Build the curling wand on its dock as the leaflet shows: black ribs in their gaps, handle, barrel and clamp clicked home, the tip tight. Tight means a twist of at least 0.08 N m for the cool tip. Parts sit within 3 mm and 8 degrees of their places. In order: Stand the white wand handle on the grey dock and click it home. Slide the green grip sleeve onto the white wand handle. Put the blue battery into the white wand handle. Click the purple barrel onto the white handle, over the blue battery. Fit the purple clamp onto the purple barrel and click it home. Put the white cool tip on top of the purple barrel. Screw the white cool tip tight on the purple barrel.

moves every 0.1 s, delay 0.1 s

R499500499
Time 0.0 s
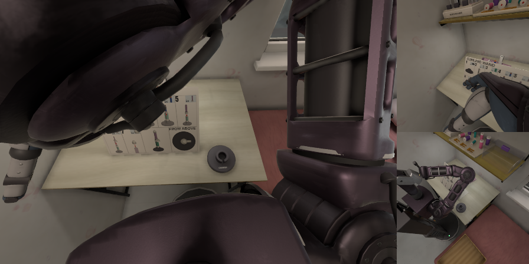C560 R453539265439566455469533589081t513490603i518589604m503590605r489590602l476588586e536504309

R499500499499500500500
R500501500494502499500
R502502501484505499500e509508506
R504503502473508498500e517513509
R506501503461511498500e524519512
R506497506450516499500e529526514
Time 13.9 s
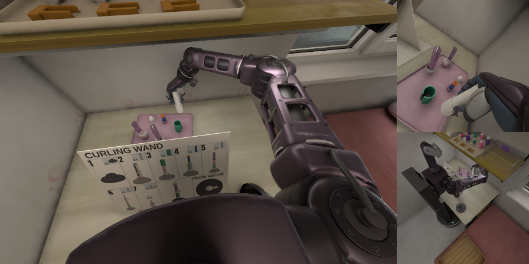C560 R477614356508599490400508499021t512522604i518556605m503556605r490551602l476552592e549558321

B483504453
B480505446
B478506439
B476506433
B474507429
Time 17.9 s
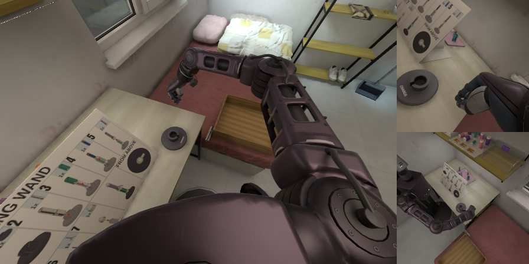C560 R477614356508599490400508499000t512537603i519543606m502541605r490542602l477544592e548558322

Ri499498499m501499500 B489500425
B489500427
Rt500502500 B490500435
B492499445
B494500459
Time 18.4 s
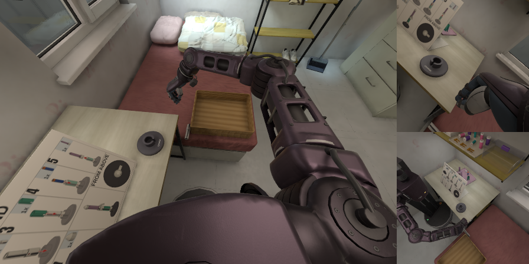C560 R477614356508599490400508500000t512537603i519543605m503541605r490542602l477544592e550559322

Rt500502499 B496500476
hold
hold
hold
hold
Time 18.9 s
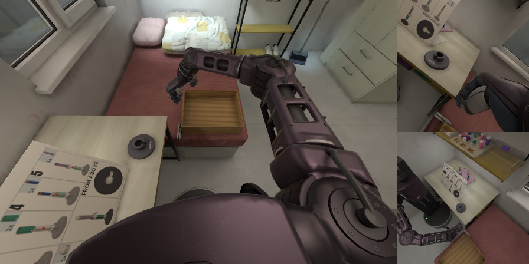C560 R477614356508599490400508499000t512537603i519543606m503541605r490542602l477544592e548559323

hold
hold
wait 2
R499501499
R499504499e500505500
R499509499e500510500
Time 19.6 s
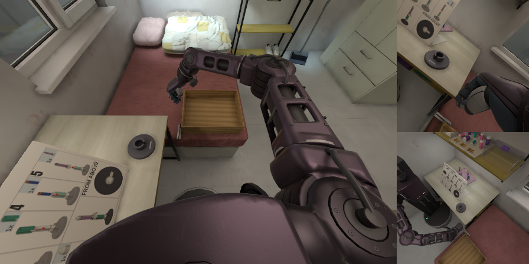C560 R477614356508599490400508499000t512537603i519543606m503541605r490542602l477544592e548559323

R499514499e500515500
R500517499e500518500
R499522498e500521500
R499526498e500525500
R499529499i499497499e499528500
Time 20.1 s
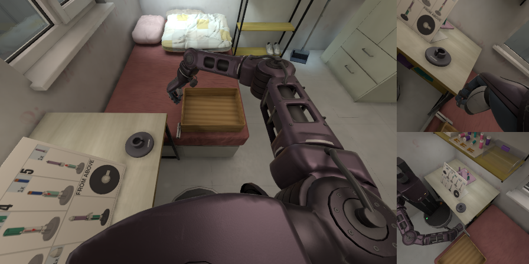C560 R477615356508599490400508499000t512537603i519543606m503541605r490542602l477544592e548560323

R500526500e500527500
R500525499e500526500
R499522499e500523500
R499523499e500523500
R499523499e500524500
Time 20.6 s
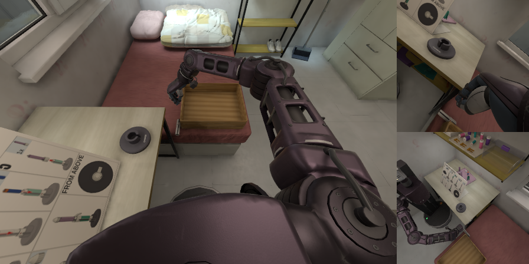C560 R477616356508599490400508499000t512537603i518543606m503541605r490542602l477544592e548560323

R500524499e500524500
R500520499e500521500
R499518499e500519500
R499519499e500521500
R499521499e500522500
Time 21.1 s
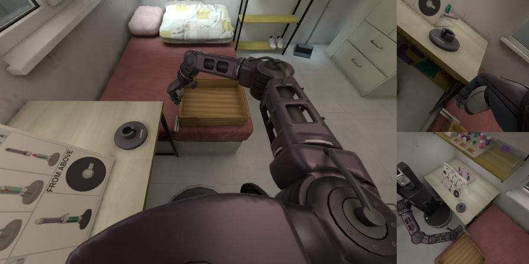C560 R477616356508599490400508499000t512537603i518543606m503541605r490542602l477544592e548560323

R500521499e500522500
R500519499e500520500
R499517499e500518500
R499520499e500519500
R499521499e500521500
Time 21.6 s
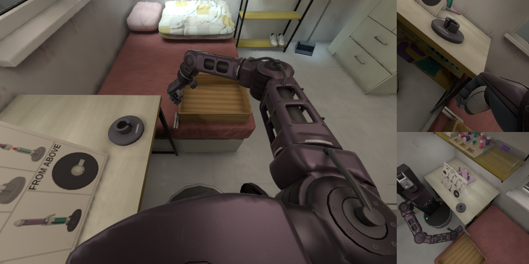C560 R477616356508599490400508500000t512537603i518543606m503541605r490542602l477544592e548560323

R500521499e500521500
R500518499e500519500
R499516499e500517500
R499518499e500519500
R499519499e500520500
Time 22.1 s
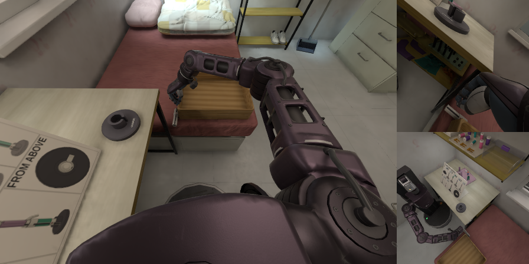C560 R477616356508599490400508500000t512537603i518543606m503541605r490542602l477544592e548561323

R500520499e500521500
R500518500e500519500
R500518499e500519500
R499517499e500517500
R499518499e500518500
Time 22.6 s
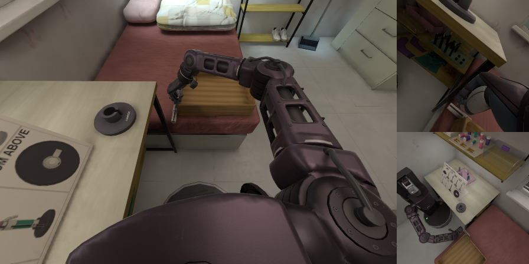C560 R477616356508599490400508499000t512537603i518543606m503541605r490542602l477544592e548561323

R499518500e500519500
R499520499i500498499e500521500
R500519499e501521500
R500517499i500498500e501520500
R500512499e500515501
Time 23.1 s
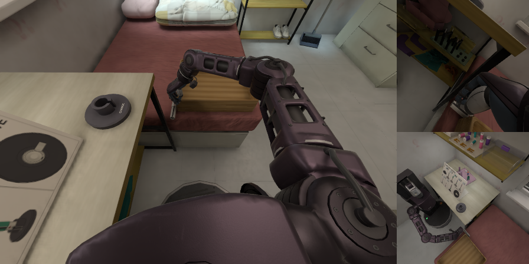C560 R477615356508599490400508499000t512537603i519543605m503541605r490542602l477544592e548559323

R499507499e499509501
hold
hold
hold
hold
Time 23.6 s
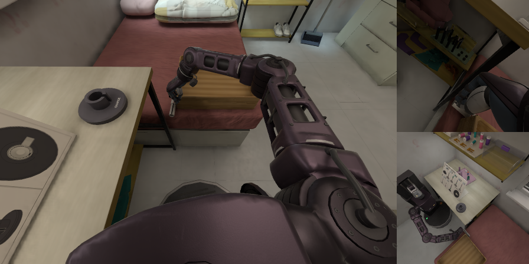C560 R477614356508599490400508499000t512537603i519543606m503541605r490542602l477544592e548558323

hold
Rt499500500i500503501m500501500
Rt499487503i502515503m500508502r501495496l500499499
Rt498473504i503531502m499526504r503487482l505491492
Rt499459501i502540498m501540502r503487465l508485475
Rt501466499i500530497m502539499r501495462l505490464
Rt501475496r500504472l501498469
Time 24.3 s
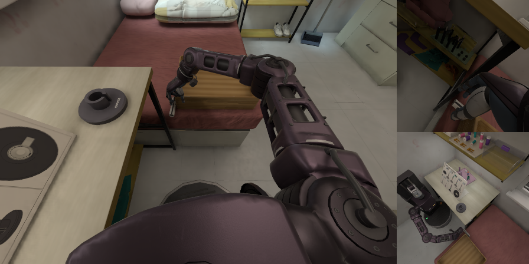C560 R477614356508599490400508499053t511507607i521575608m503571609r493528576l484531577e548559323

Rt501487497i499510497m502512497r499505487
Rl500502494
Rt501502501i499500500m500500499r499501498l499501497
R500500500501500500500t501512501i500488500m500489499
R500501501502500500500t501511501l500500498
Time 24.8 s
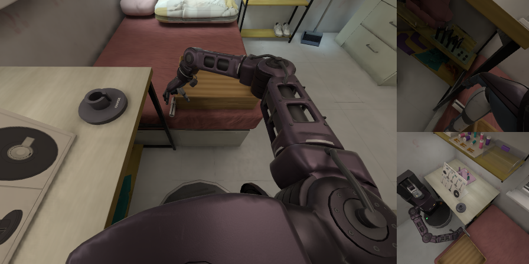C560 R477614356508599490400508499081t512491604i520587605m505588606r492533556l482533551e548559323

R499504506506501501500t500513500i500490500m500489500
R499509512511502502500t500511500i500490500m500488500
R498515520518503503500t500506500i500494500m500489500
R496520526522503504500t500506500m500495500
R491521525521502504500t500502500i500501500
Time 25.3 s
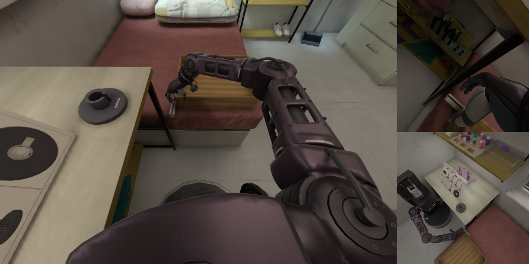C560 R476618363505600507400504503049t513508605i520570605m505569605r491534555l482533550e549560322

R486521520516502503500t500508500i500498500m500499500r500500499l500500499
R486515513510501501500t500501500i500499500m500499500r501500500l500501500
R490509507t500507499i500495499m500495499r500500499l500500499
R496503502502500500500t500498500i500499500m500499500r500500501l500500501
R498501500
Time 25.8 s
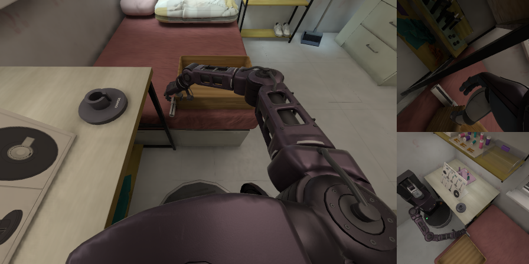C560 R471626371502596526400500506040t513514604i520567605m505566605r492534555l482533550e545565322

hold
hold
R499499499
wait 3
R497500500t500502500i500499500m500499500
R494501501501500500500t500508499i500496499m500496499r500500499l501500499
